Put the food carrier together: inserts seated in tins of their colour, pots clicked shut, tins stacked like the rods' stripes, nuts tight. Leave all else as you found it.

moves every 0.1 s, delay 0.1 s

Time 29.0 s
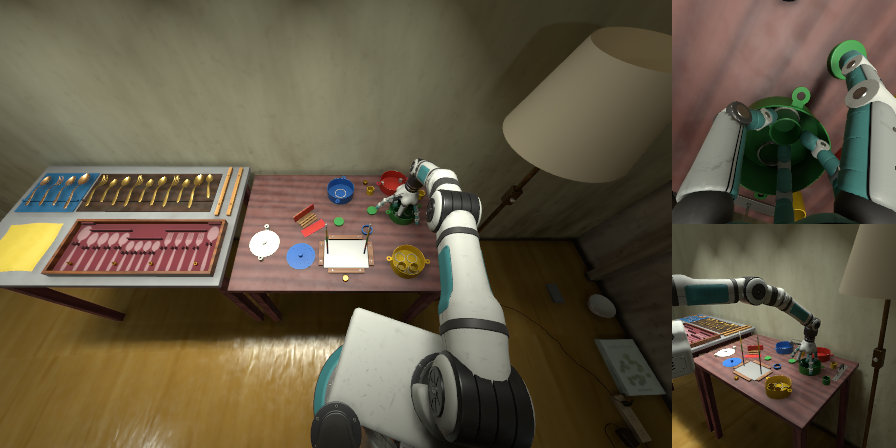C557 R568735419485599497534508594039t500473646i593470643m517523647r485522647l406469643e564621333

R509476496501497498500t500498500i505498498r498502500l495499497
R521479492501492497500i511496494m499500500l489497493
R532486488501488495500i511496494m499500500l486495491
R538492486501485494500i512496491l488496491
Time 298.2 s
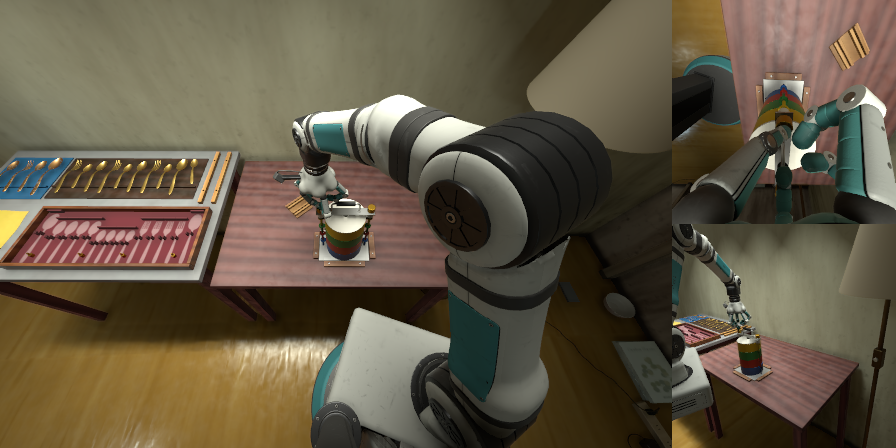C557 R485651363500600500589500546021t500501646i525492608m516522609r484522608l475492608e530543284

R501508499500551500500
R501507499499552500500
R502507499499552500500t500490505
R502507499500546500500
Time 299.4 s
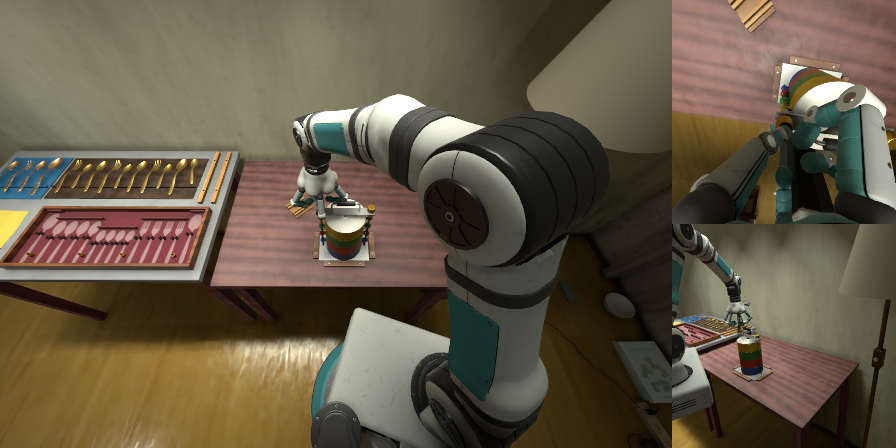C557 R485651363500600500570500429020t500500647i525492608m516522609r484522608l475492608e530543283

R500492500500487500500t500485506
R501495500500465500500t500495502
R502498498500452500500t500507497
R501498498500449500500t500512495
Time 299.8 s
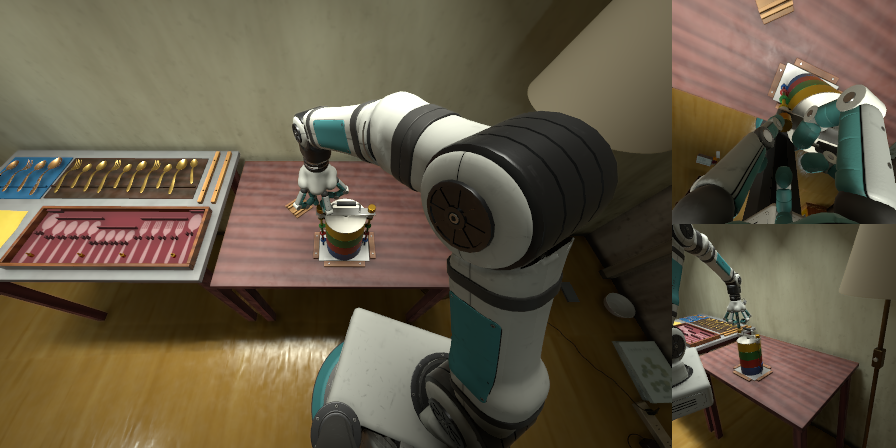C557 R485649362500600500594500467027t500489652i525492608m516522609r484522608l475492608e531542282

R500499499500449500500
R501499499500449500500t500506497
R501499499500448500500
R501499498500448500500
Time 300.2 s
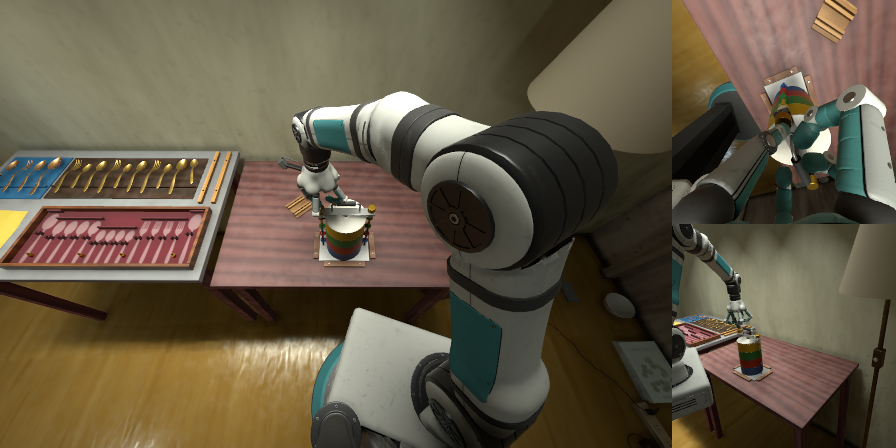C557 R485649363500600500590500544020t500499647i525492608m516522609r484522608l475492608e531542282

R501500498500449500500
R501500499500449500500
R500499499500448500500
R500499499500448500500
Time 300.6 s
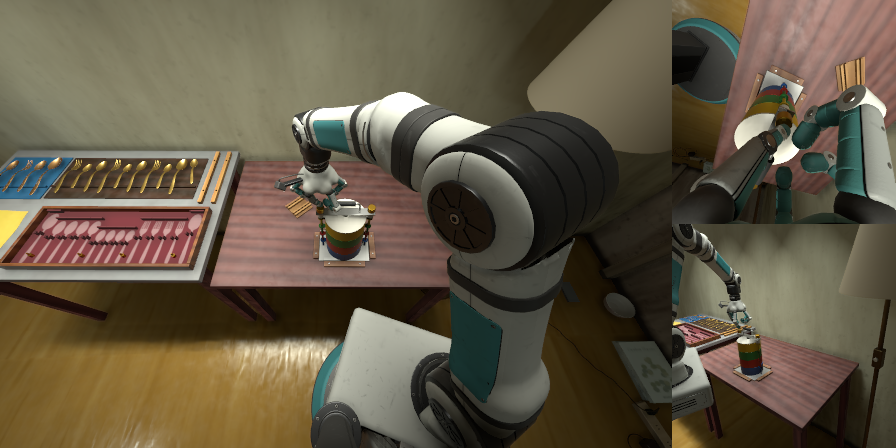C557 R485649362500600500532500595020t500500647i525492608m516522609r484522608l475492608e531542282

R501499499500448500500
R501499498500449500500
R501499498500449500500
R501500499500448500500
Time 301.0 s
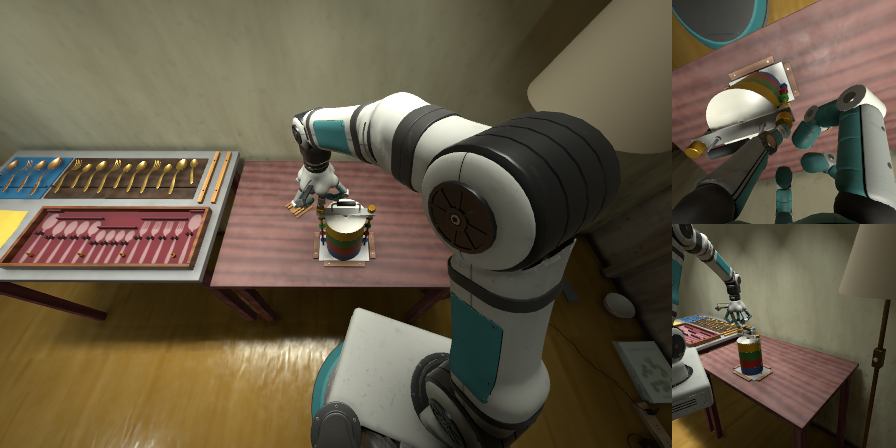C557 R485649362500600500455500589020t500500647i525492608m516522609r484522608l475492608e531542282

R500500499500448500500
R500499499500449500500
R501499499500449500500
R501499499500448500500
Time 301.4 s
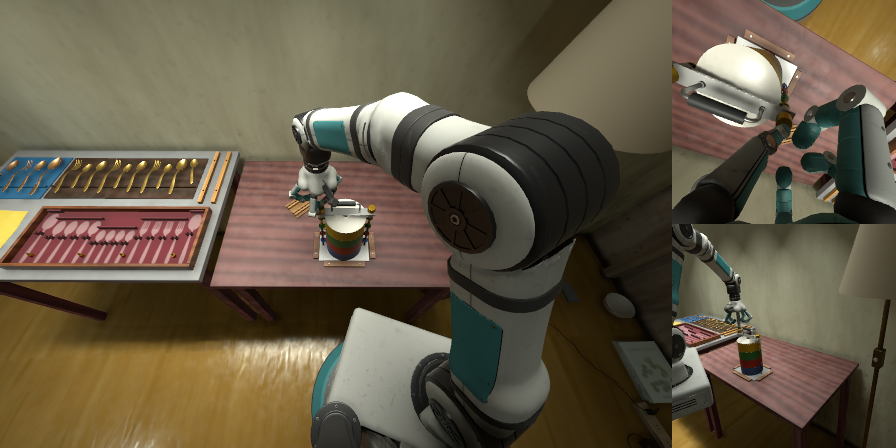C557 R485650362500600500405500530020t500500647i525492608m516522609r484522608l475492608e531542282

R501499498500448500500
R501499498500449500500
R500499499500449500500
R500499499500448500500
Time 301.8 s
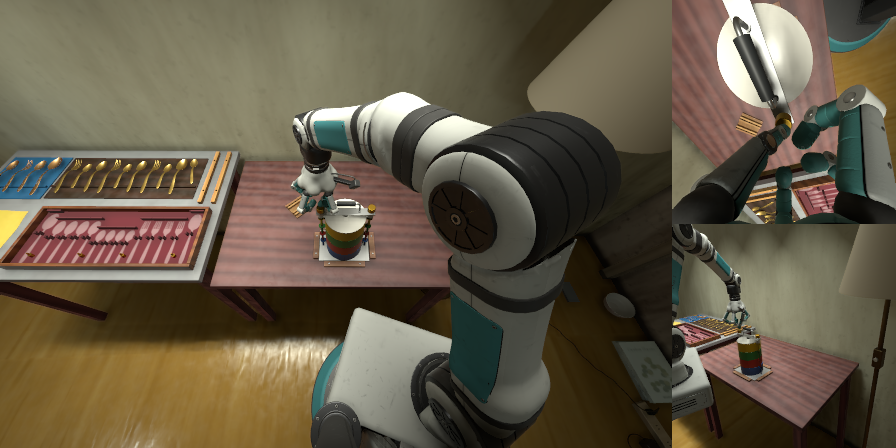C557 R485650362500600500412500453020t500500647i525492608m516522609r484522608l475492608e531542282

R501499499500448500500
R501500498500454500500
R501502499501464500500
R501505499501479500500
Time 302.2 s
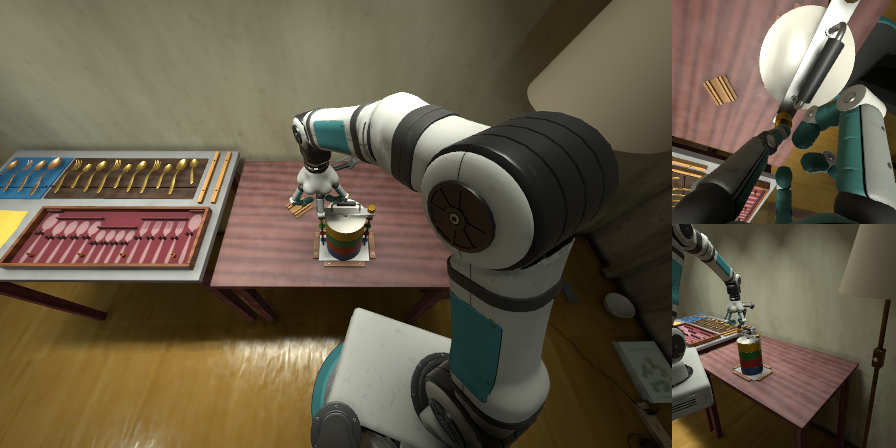C557 R485650362500600500462500408020t500500647i525492608m516522609r484522608l475492608e531542282

R501507500500497500500
R501507500500516500500
R501507499500535500500
R501507497500547500500
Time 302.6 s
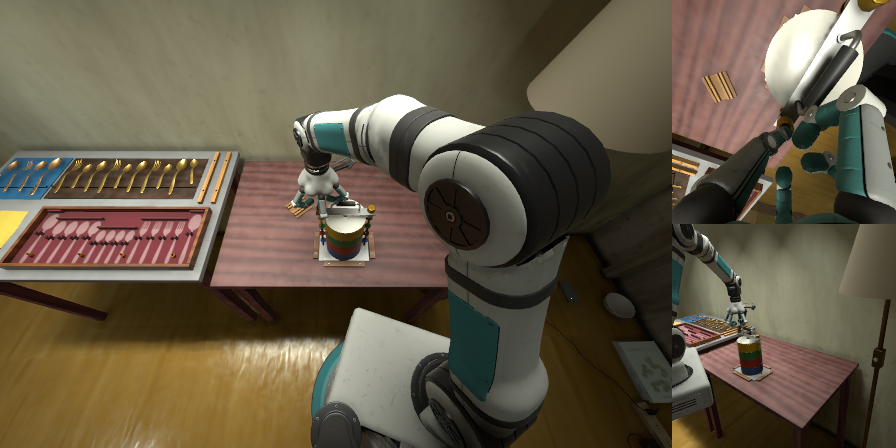C557 R485652363500600501444501417022t500503645i525492608m516522609r484522608l475492608e530543283

R500507497499551501500
R500506497499551501500t500495502
R499506497499551500500
R499506497500552500500t500494503
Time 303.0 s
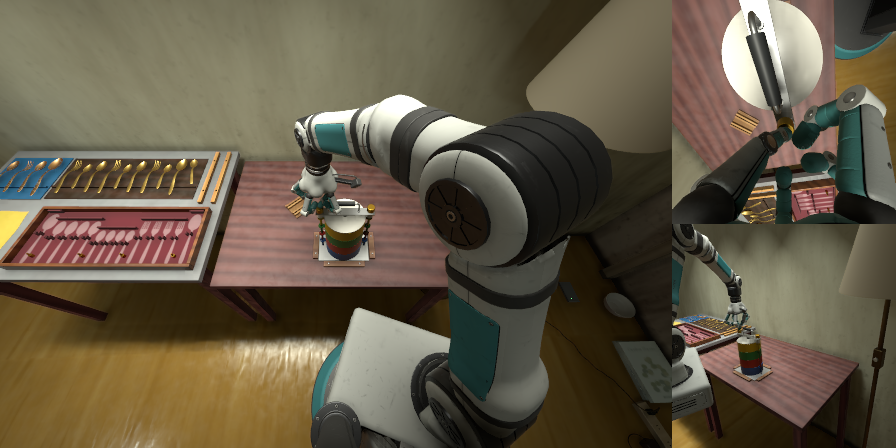C557 R485652363500600500402500479022t500503645i525492608m516522609r484522608l475492608e530543284

R499506498500552500500
R500506498499551500500
R500507499499551500500t500495503
R500507499500551500500t500494503
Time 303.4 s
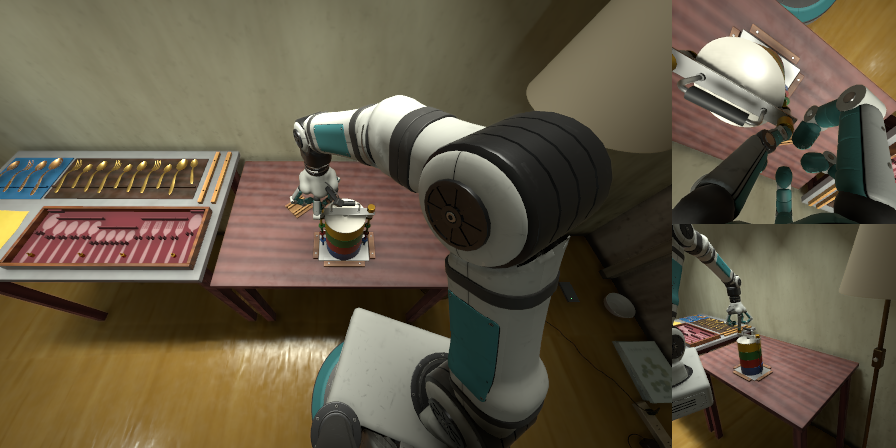C557 R485652362500600500416500554022t500502645i525492608m516522609r484522608l475492608e530543284

R500507499500551500500t500494504
R500507499500551501500
R500507499500552501500
R500507500500552500500t500492504
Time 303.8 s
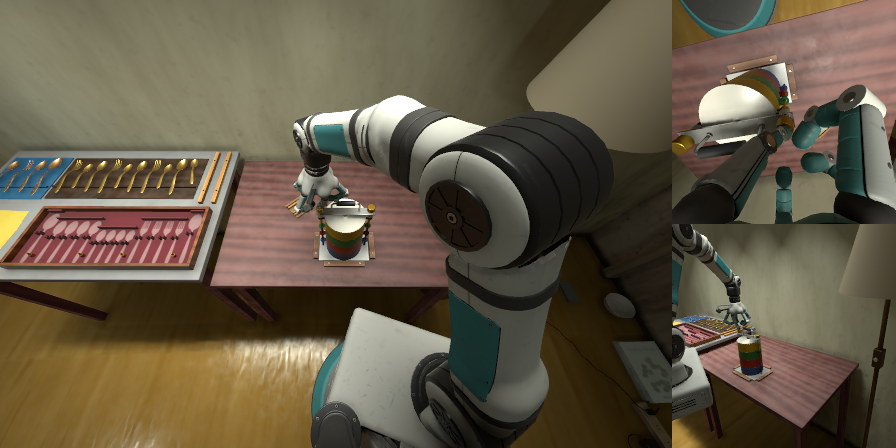C557 R485652362500600501477499597022t500503645i525492608m516522609r484522608l475492608e530543283

R500507500499551500500t500491505
R501507500499551500500t500491505
R501507500500551500500t500490505
R501508499500551500500t500491504
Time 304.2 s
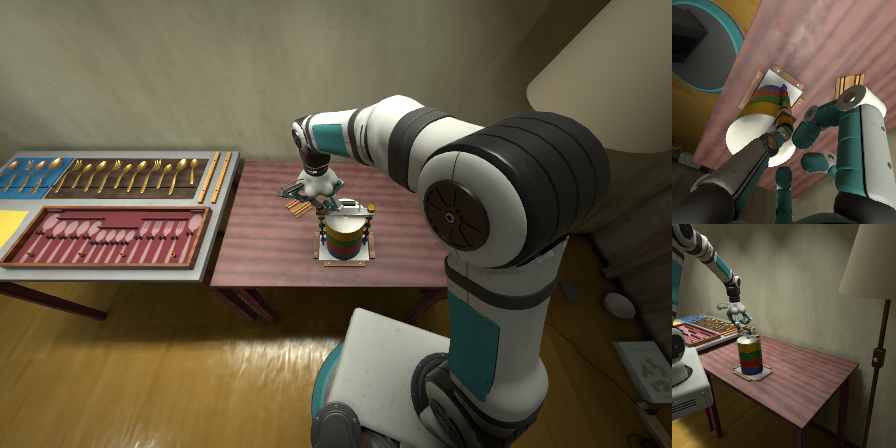C557 R484652362500600501551499586022t500503646i525492608m516522609r484522608l475492608e530543283

R501508499500551500500
R502507500499551500500t500489505
R502507500499552501500t500488506
R502507499500552501500t500488506
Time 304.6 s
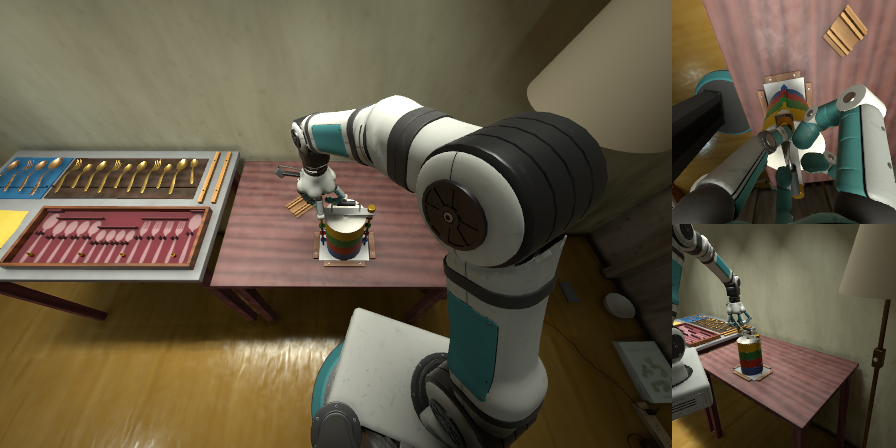C557 R484652363500600500597500526022t500502645i525492608m516522609r484522608l475492608e530543284

R502507499500551500500
R502507499499551500500t500488506
R502507499499549500500
R502507498499542500500t500487507
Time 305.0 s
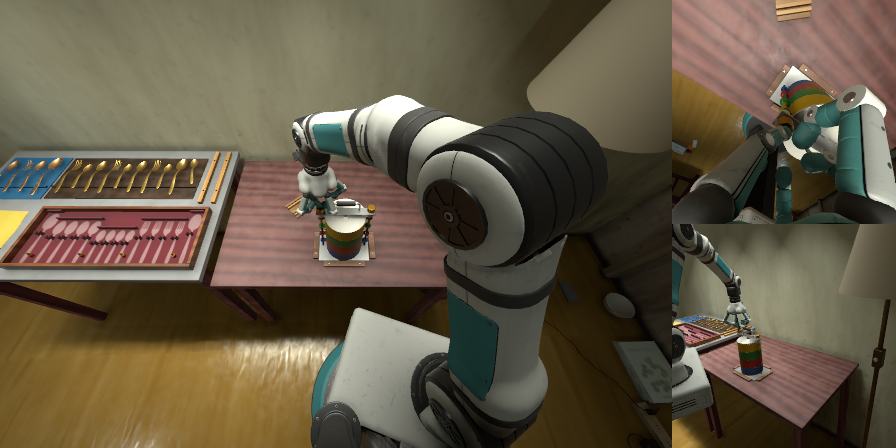C557 R484652363500600501588501453021t500502645i525492608m516522609r484522608l475492608e530543284

R502507498500532500500
R502507498500518500500t500486507
hold
Rt500485507
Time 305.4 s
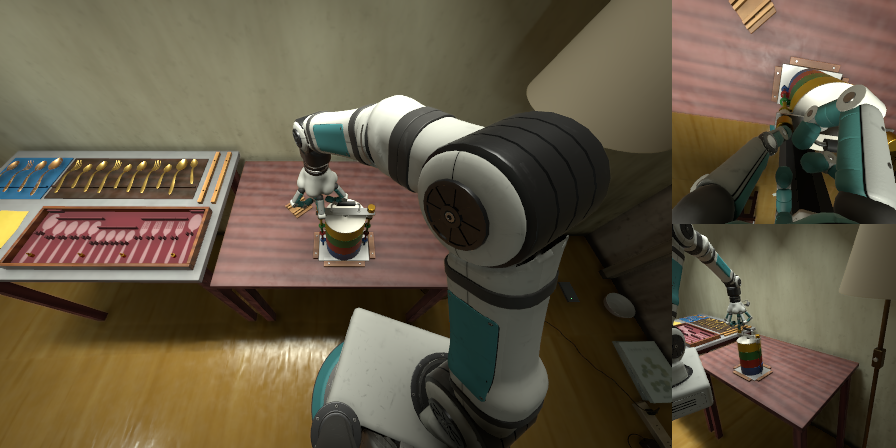C557 R485652363499600501570501429021t500502646i525492608m516522609r484522608l475492608e530543284

hold
R501505498t500485507
R501498498t500484507
R500492499499494500500t500484507
R500493499500474500500t500487505
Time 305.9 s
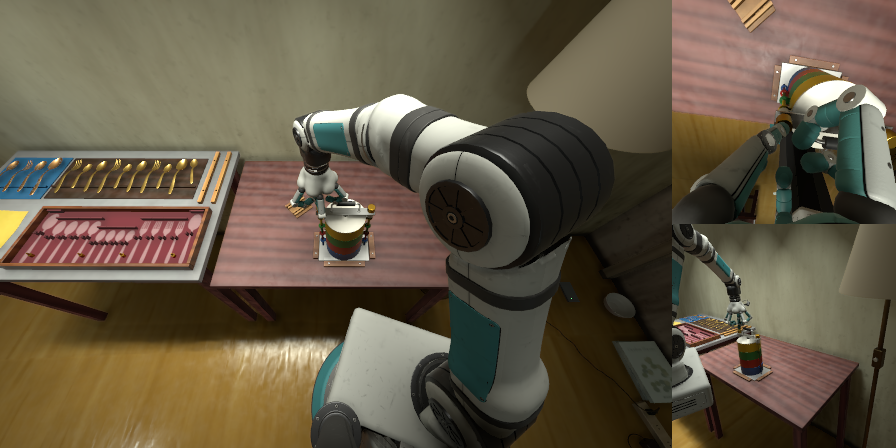C557 R485650363500600500573500432027t500489652i525492608m516522609r484522608l475492608e531543283

R501496499500457500500t500502499
R501498498500450500500t500511495
R501499499500448500500t500513494
R501499499500448500500
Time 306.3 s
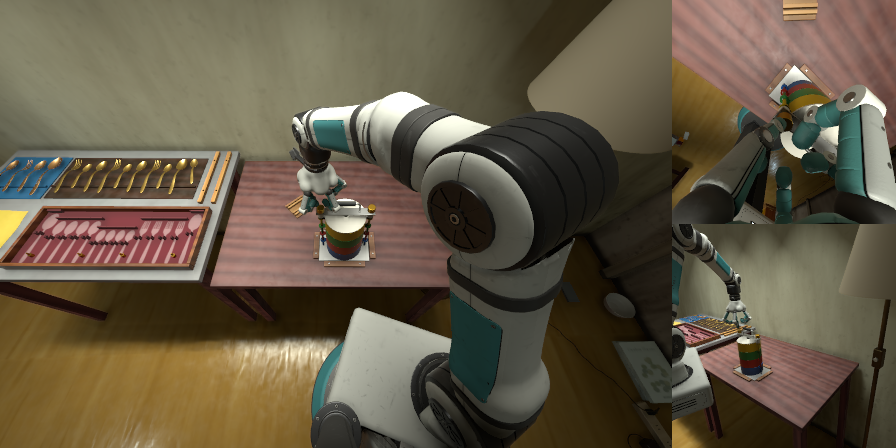C557 R485649362500600500600500498023t500496649i525492608m516522609r484522608l475492608e531542282

R501500499500449500500
R501500499500449500500t500502499
R501499498500448500500
R501499498500448500500
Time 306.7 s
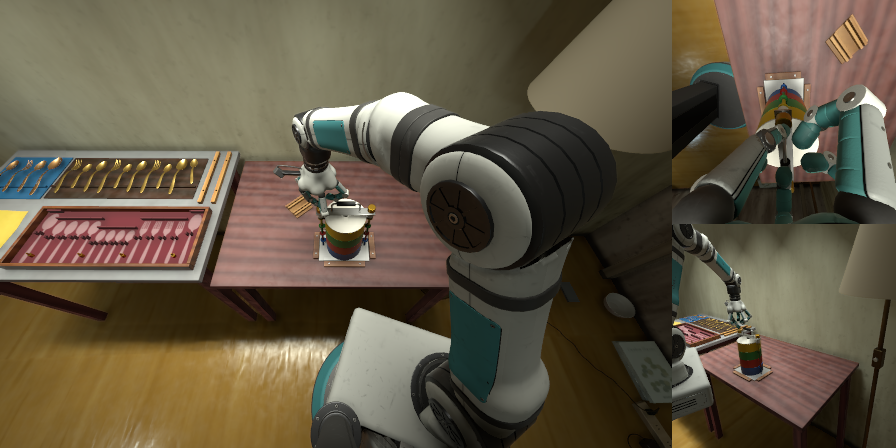C557 R485650362500600500572500570020t500500646i525492608m516522609r484522608l475492608e531543282

R501499499500449500500
R501500499500449500500
R501500499500448500500
R501499499500448500500
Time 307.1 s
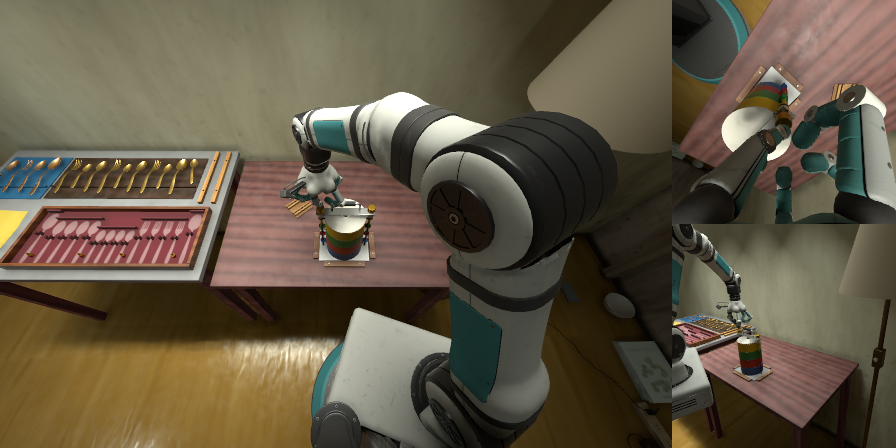C557 R485650362500600500500500600020t500500646i525492608m516522609r484522608l475492608e531543282

R501499499500449500500
R501499498500449500500
R501499498500448500500
R500499499500448500500
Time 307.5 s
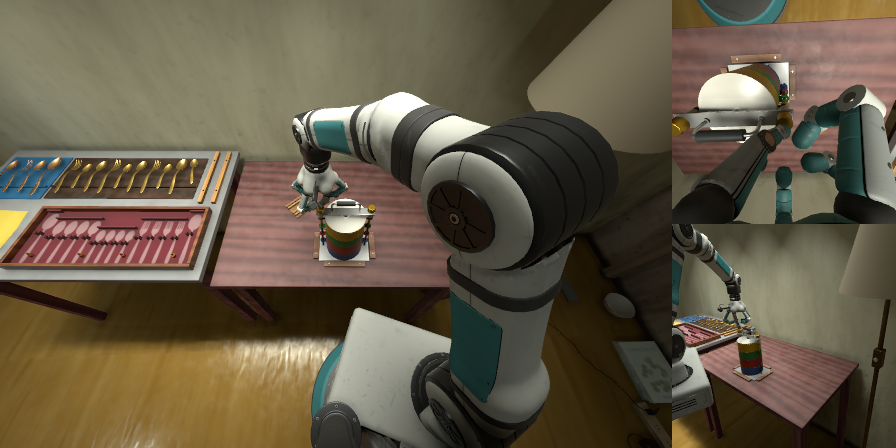C557 R485650362500600500429500570020t500500646i525492608m516522609r484522608l475492608e531542282

R500500499500449500500
R501500499500449500500
R501499498500448500500
R501499498500448500500
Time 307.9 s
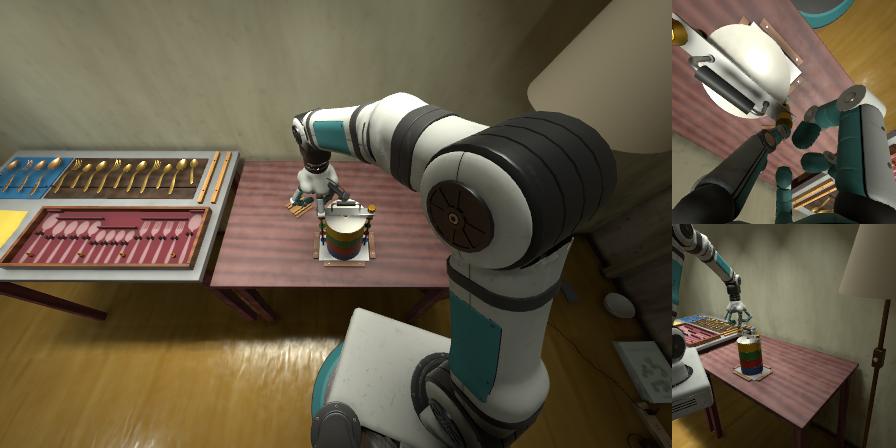C557 R485650362500600500400500499020t500500646i525492608m516522609r484522608l475492608e531542282

R501499499500448500500
R501499499500449500500
R500499499500449500500
R500499499500450500500
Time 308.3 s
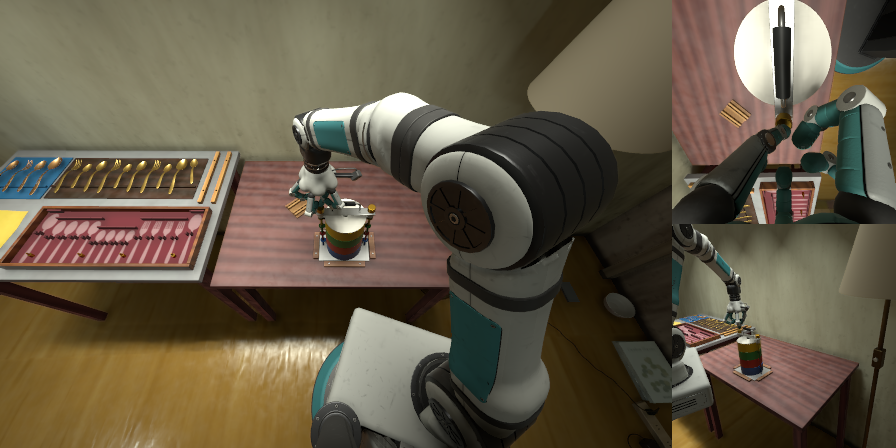C557 R485650362500600500431500428020t500500646i525492608m516522609r484522608l475492608e531543282

R501501499500459500500
R501503499500472501500
R501507499501490501500
R501509500501508500500
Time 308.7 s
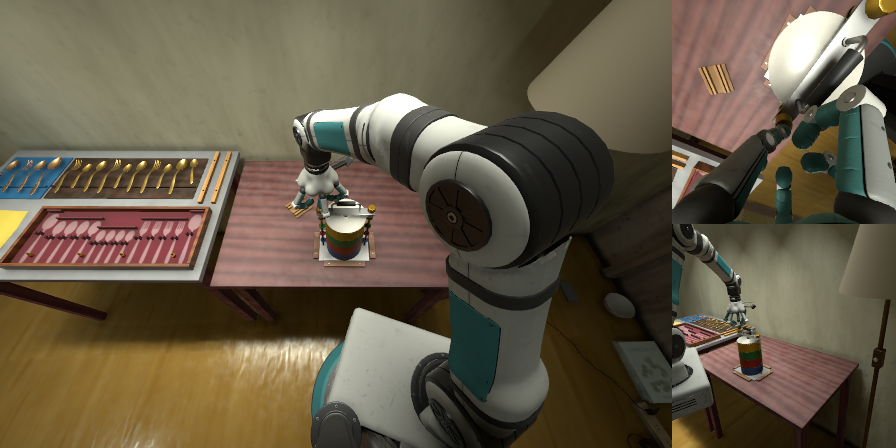C557 R485652363500600500467500406021t500501646i525492608m516522609r484522608l475492608e531543283

R501507499500528500500
R501507497499544500500t500497502
R501506497499550500500
R500506497499551500500t500495503
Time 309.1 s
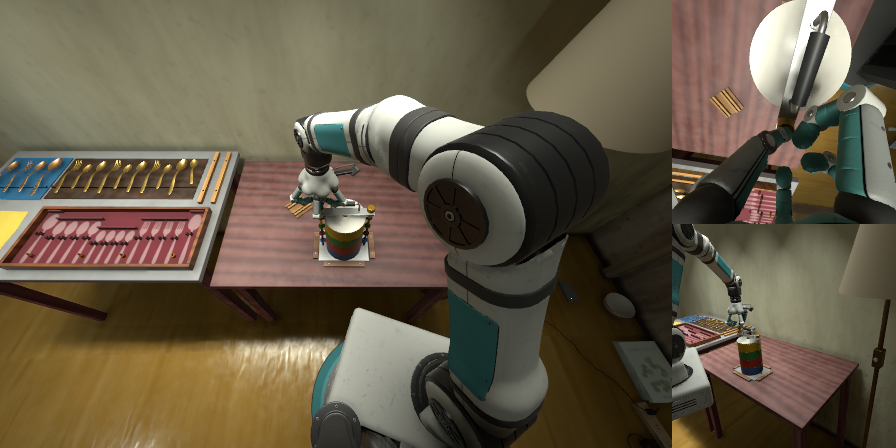C557 R485652363500600501422500438023t500504644i525492608m516522609r484522608l475492608e530543284

R500506497500551500500t500494504
R499506497500551500500t500493504
R499506497499552500500
R500507498499552500500t500493504
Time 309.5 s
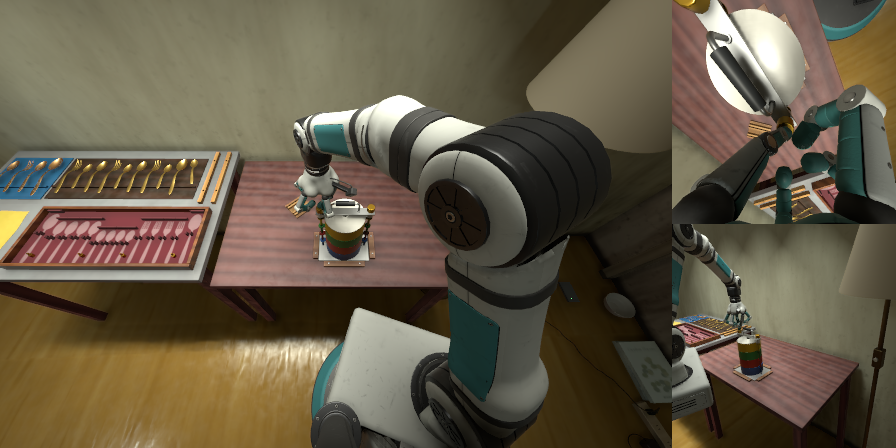C557 R485652363500600500401500510022t500502645i525492608m516522609r484522608l475492608e530543284

R500507498500551500500t500493504
R500507498500551500500t500492504
R500507498500551501500
R500507499500551501500
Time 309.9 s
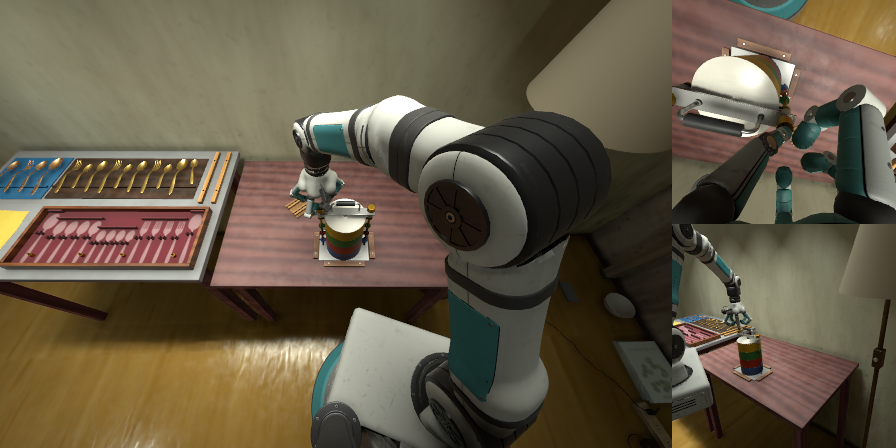C557 R485652362500600501436499577022t500502645i525492608m516522609r484522608l475492608e530543283

R500507499499551500500t500491504
R500507499499551500500t500491505
R500507499500551500500
R500507499500551500500t500491505
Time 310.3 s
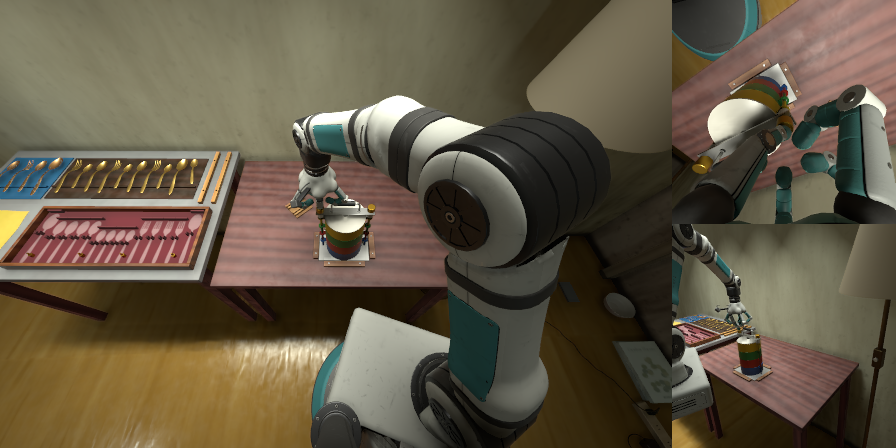C557 R485652362500600501507499600021t500502646i525492608m516522609r484522608l475492608e530543283

R500508499499551501500t500490505
R501507499499551501500t500489505
R501507500500552500500t500488506
R501507500500552500500t500488506
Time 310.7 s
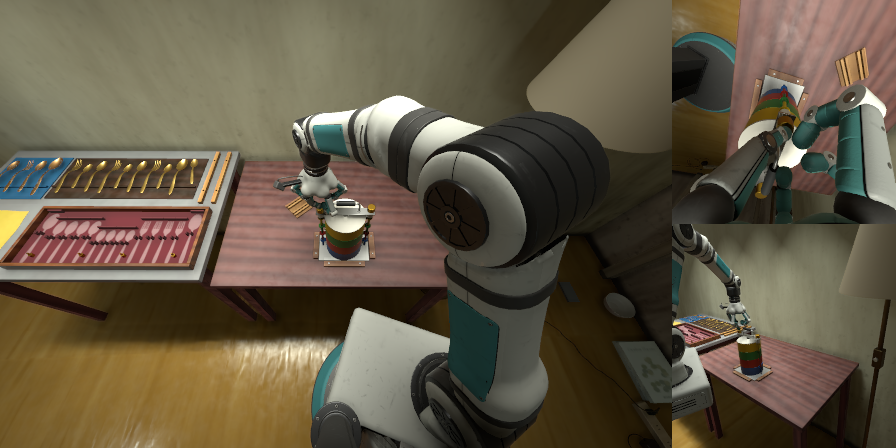C557 R484652362500600501575500566022t500502645i525492608m516522609r484522608l475492608e530543284

R501507500500551500500t500488506
R501507500499551500500t500487506
R501507499499551500500
R502507499500551500500t500486507
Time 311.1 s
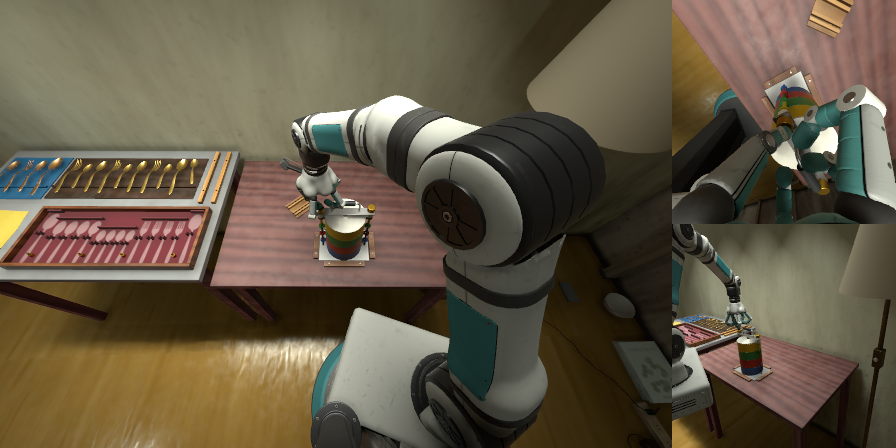C557 R484652363500600500600500495022t500502645i525492608m516522609r484522608l475492608e530543284

R502507499500551500500t500486507
R502507499500545500500
R502507499500537500500t500485507
R501507499499523500500
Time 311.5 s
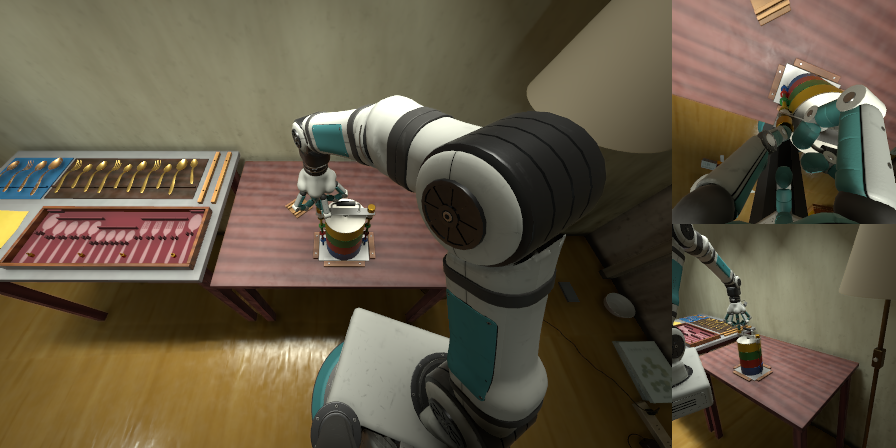C557 R484652363500600501576501435021t500502645i525492608m516522609r484522608l475492608e530543284

R501507499499509500500t500484507
hold
R501507498500501500500t500484508
Rt500485507
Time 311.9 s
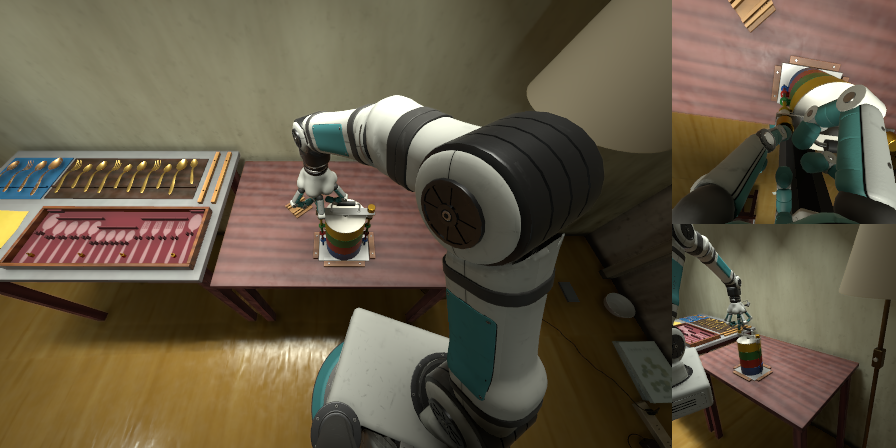C557 R484652363500600500570500429021t500501645i525492608m516522609r484522608l475492608e530543284

Rt500484508
R501501498t500483508
R501493498500499500500
R500492500500483500500t500484507
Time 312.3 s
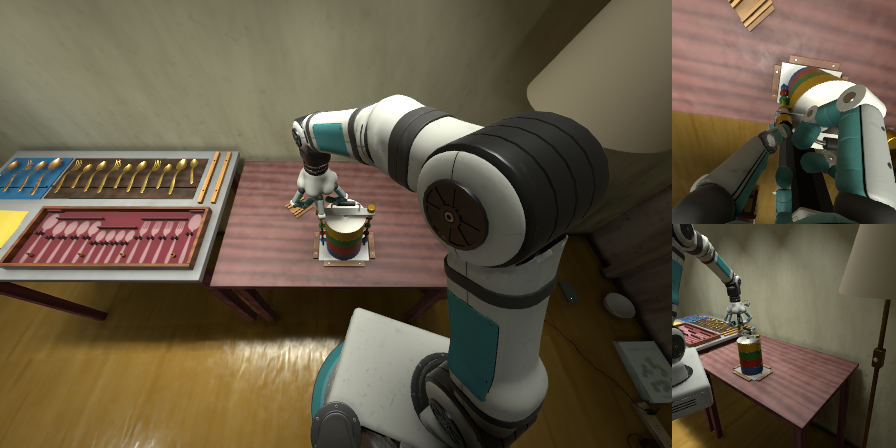C557 R485651362500600500571500430026t500491651i525492608m516522609r484522608l475492608e530543283

R500496500500462500500t500493502
R501498499500451500500t500508497
R502499498500449500500t500512495
R502499498500448500500t500513494
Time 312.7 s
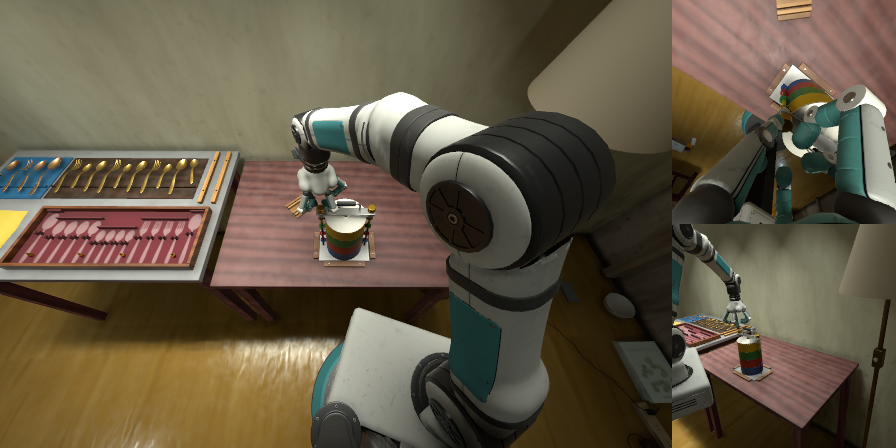C557 R485650362500600500599500489026t500492651i525492608m516522609r484522608l475492608e531543282

R501499499500448500500t500508496
R500499499500449500500
R500499499500449500500
R501499499500448500500
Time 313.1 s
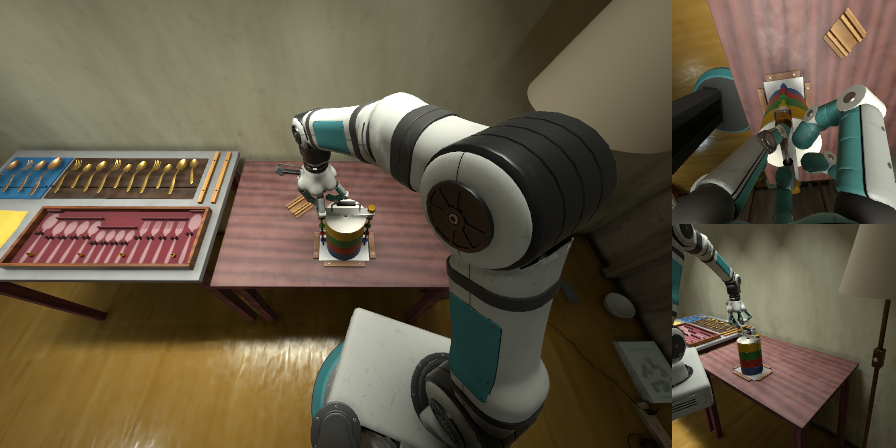C557 R485650362500600500577500564020t500500647i525492608m516522609r484522608l475492608e531543282

R501500498500448500500
R501500498500449500500
R501499499500449500500
R501499499500448500500
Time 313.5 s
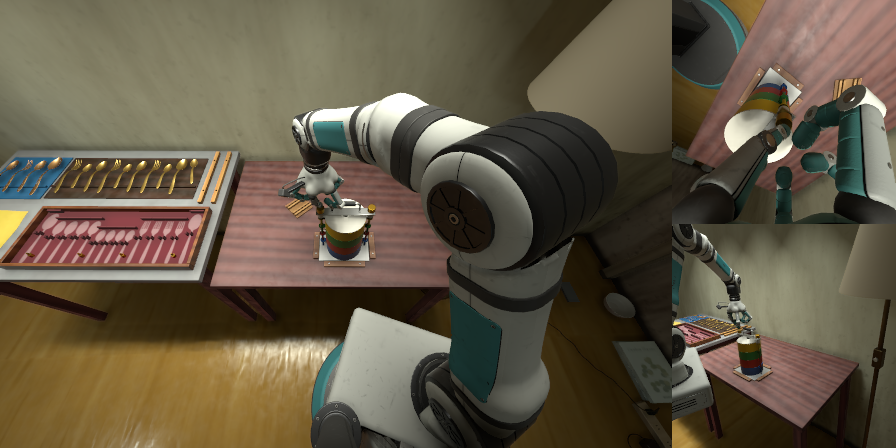C557 R485650362500600500509500600020t500500647i525492608m516522609r484522608l475492608e531543282

R501499499500448500500
R501499499500449500500
R501499499500449500500
R500500498500448500500
